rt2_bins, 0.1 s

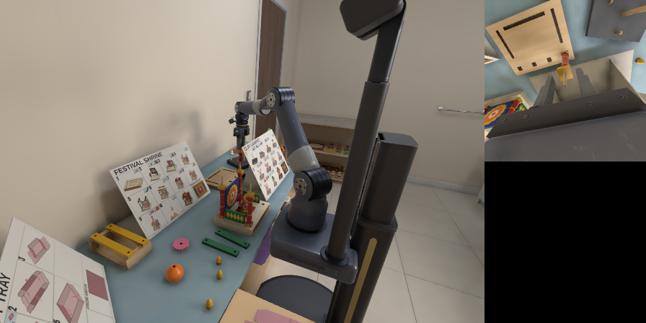R 513 -336 197, 1 0 -100, -3 -100 0, 42. Base. Camera -4 801 632, 37 -84 -39, -91 -42 3

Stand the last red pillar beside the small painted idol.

0 128 128 125 127 129 127 158 128 128 128
